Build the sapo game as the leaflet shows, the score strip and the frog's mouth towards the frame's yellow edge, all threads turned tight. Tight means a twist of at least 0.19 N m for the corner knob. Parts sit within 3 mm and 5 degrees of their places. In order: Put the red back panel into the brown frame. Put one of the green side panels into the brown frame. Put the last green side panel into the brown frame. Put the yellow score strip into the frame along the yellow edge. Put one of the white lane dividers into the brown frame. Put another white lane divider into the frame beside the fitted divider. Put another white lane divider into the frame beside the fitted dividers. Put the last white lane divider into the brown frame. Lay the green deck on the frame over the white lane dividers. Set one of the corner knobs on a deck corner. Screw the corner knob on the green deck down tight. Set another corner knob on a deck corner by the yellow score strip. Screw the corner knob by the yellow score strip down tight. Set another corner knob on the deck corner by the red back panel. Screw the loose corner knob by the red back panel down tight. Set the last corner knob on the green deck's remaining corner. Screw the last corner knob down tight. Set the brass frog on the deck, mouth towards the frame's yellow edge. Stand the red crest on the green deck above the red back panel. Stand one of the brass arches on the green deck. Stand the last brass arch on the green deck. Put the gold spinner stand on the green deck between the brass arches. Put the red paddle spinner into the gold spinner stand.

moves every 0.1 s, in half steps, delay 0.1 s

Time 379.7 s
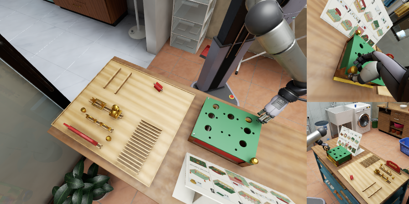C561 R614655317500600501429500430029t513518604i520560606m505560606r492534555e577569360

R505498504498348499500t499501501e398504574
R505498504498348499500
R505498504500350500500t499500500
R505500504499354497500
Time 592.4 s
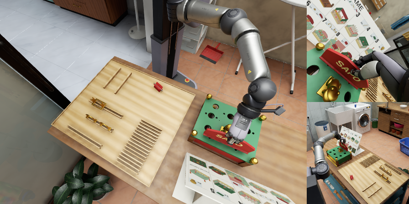C561 R567639291499600498451497413003t513531604i521546606m505547605r491536547e572590388

R499522504
R499520504
R500514504
hold
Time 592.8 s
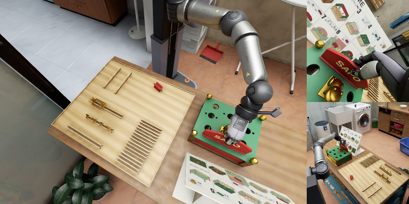C561 R567643291498600497450496413003t513531604i521546606m505547605r491536547e572592388

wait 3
Rt502513495i497493497m499494497
Rt501504499i499497499m500498499
Rt500499500i500501500m500501500
Rt500498500i501502500m500502500
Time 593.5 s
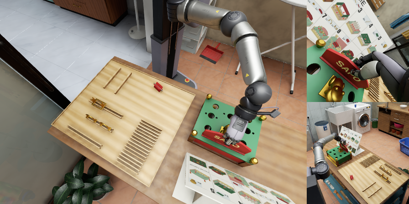C561 R567644291498600497450496413005t513530604i521546606m505547605r491536547e573593388

Rt500497500i500503500m500503500
Rt500496500i500504500m500504500
R499498502t500494500i500508500m500506500r500499504
Rt500496500i499507500m500505500r500498505
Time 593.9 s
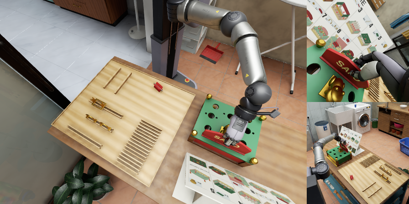C561 R567644291498600497450496413012t513526604i521550606m505551605r491536547e573593388

Rr500498506
Ri499501500r500499505
hold
Rr500500502
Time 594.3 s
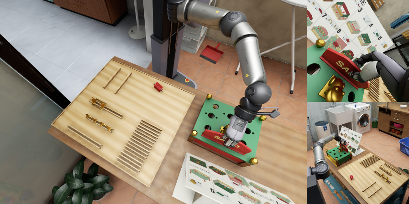C561 R567644291498600497450496413020t513523604i520556606m505555605r491534554e572593388

R501492503
R501472503
R497448503
R476426508
R449418515500502500500e496454511
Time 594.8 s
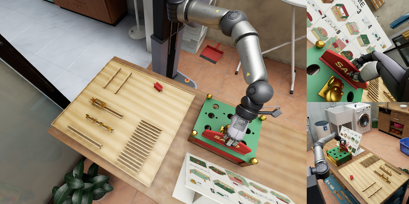C561 R567641291498600497450496413020t513523604i520556606m505555605r491534555e572591388

R412436522500504500500
R384460528500506500500
R364486531500508500500
R354500533502508501500
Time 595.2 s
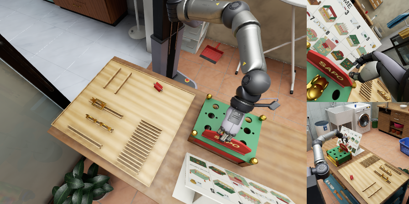C561 R556631293498600497449496414020t513523604i520555606m505555605r491534555e571584390

R351514534502508501500
R353524535
R353530535500506500500
R353532535500506500500e439466474
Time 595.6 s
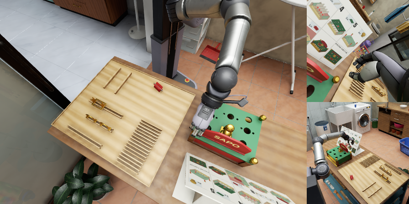C561 R533632297498600498445497416020t513523604i520555606m505555605r491534555e566576390

R353534535501508498500
R354534533503508499500
R356536534502508501500
R356536534502508501500
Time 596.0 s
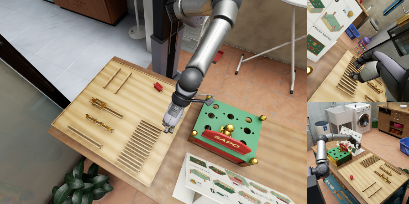C561 R510638302499600498442498418020t513523604i520555606m505555605r491534555e556571386

R356536534
R354536533500506500500
R354536533500506500500
R354536533501508498500
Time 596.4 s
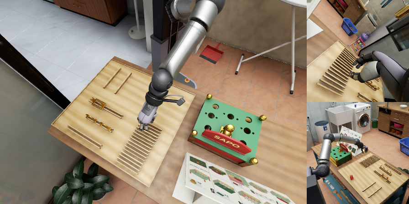C561 R487643306499600499440499420020t513523604i520555606m505555605r491534555e540567381

R357534532501508498500
R357536532501508498500
R355536531500508500500e387534493
R355536531e390544496
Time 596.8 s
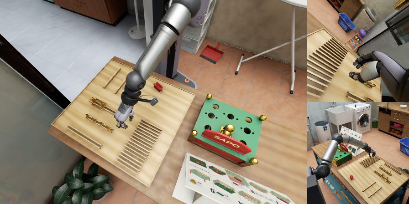C561 R465649311500600500436500423020t513523604i520555606m505555605r491534555e521568379

R358538533500506500500
R368542530500506500500
R400548525
R436550516
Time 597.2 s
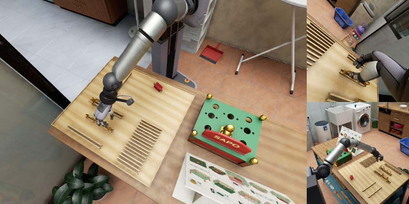C561 R442655315501600500434500425020t513523604i520555606m505555605r491534555e504575378

R469538509
hold
hold
hold
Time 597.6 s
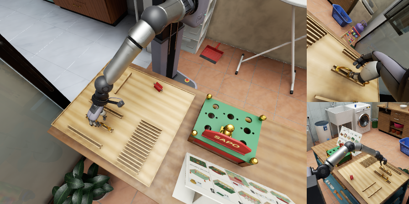C561 R434662317500600500433500426020t513523604i520555606m505555605r491534555e497581379

R502500501
hold
R502502501
R503516499
R503532497
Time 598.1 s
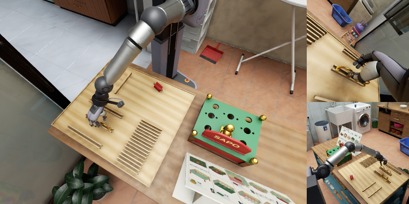C561 R434662317500600500433500426020t513523604i520555606m505555605r491534555e497581379

R501544498
R501544498
R502532501
hold
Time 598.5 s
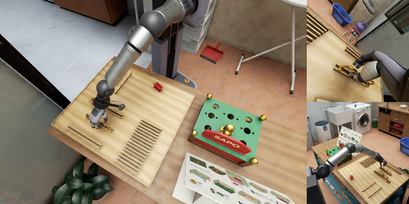C561 R434668316500600500433500426020t513523604i520555606m505555605r491534555e495585378

R504506501500500500500
hold
hold
hold
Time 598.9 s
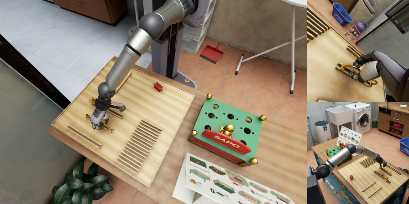C561 R434671316500600500433500426020t513523604i520555606m505555605r491534555e494587378

Rt500504500i500494500m500496500
Rt500505500i500493500m500495500
Rt500505500i500493499m500495500
Rt500505500i500493499m500495500
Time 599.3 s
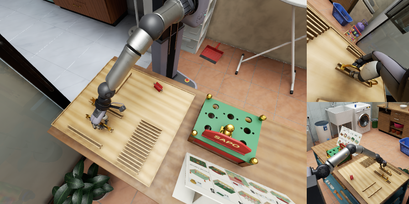C561 R434671316500600500433500426012t513527604i520550606m505552605r491534555e494587378

Rt500504500i500494500m500495500
Rt500504500i500495500m500495500
Rt500505500i500496500m500495500
Rt500505500m500495500
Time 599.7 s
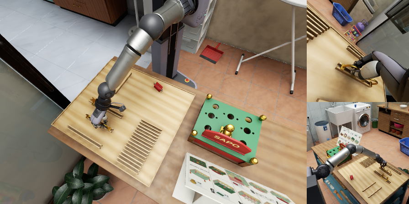C561 R434671316500600500433500426001t513531605i520543606m505546605r491534555e494587378

Rt500505500
R502496501t500505499i499497499m500497499
R502492501t500506497i498495498m500497498r500500498
R502476501t500507497i498494498m500496498
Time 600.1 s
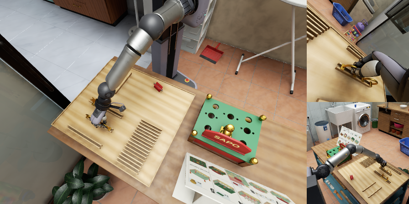C561 R434671316500600500433500426000t513535605i520542606m505542605r491534555e494587378

R504454501500502500500r500500497
R513426499500506500500i499495498
R527404496497510501500r500500498
R550392492497520503500r500501498
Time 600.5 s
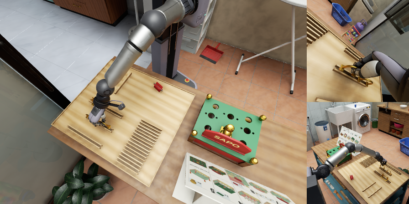C561 R434664316500600500432500427000t512535604i520541605m506541605r491534552e496584378

R569390488495528502500
R585392486495534502500
R593394482495538502500r500501499
R595396481494538504500
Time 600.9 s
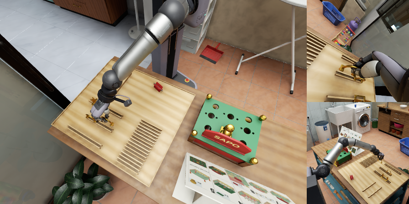C561 R444647314499600497422498437000t512535604i520540605m506541605r491535550e512575376

R597396482492540503500
R595398481492538503500
R588404483493536502500
R574420486495530502500
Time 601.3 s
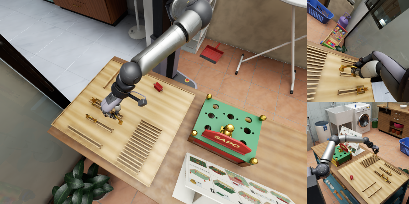C561 R459631311496600494411494455000t512535604i520540605m506541605r491535549e533575376

R556438489497524501500
R534462496
R518478498
hold
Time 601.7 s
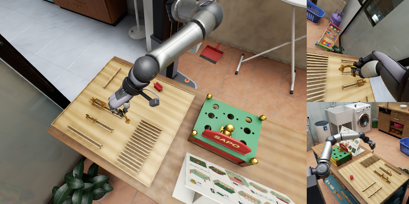C561 R468622309495600493406493467000t512535604i520540605m506541605r491535549e543577376

hold
hold
hold
B501501503
B504504514
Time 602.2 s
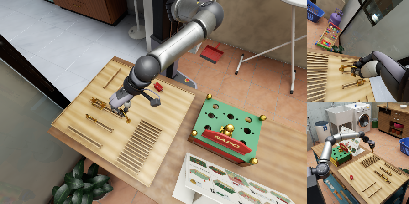C561 R468622309495600493406493467000t512535604i520540605m506541605r491535549e543577376

B510509528
B515515543
B519519555
B521523565
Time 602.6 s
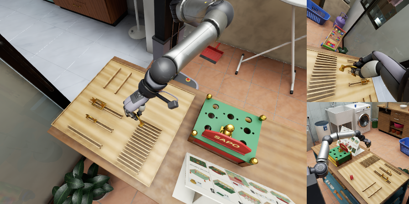C561 R485622304496600492409493460000t512535604i520540605m506541605r491535549e556577377

B523525572
B524526575
B524526575
B523525572
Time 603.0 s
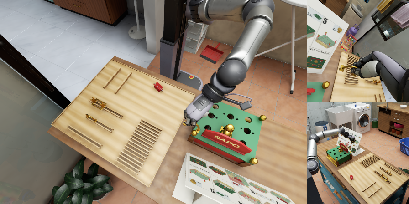C561 R536622298497600492419493442000t512535604i520540605m506541605r491535549e590577384

B521522566
B518519556
B515515543
B510510529
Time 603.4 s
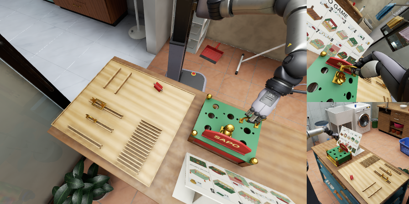C561 R584622302498600491431492428000t512535604i520540605m506541605r491535549e620577396

B505504514
hold
hold
hold
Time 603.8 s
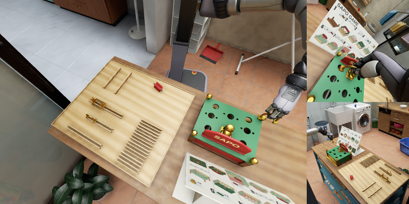C561 R597622304499600491435493424000t512535604i520540605m506541605r491535549e628577400

hold
R502514505
R501534503
R501562503
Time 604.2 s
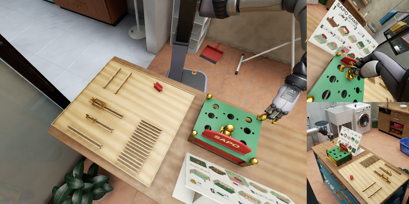C561 R597622304499600491435493424000t512535604i520540605m506541605r491535549e628577401

R503580503
R505590504
R506590507
R504578506
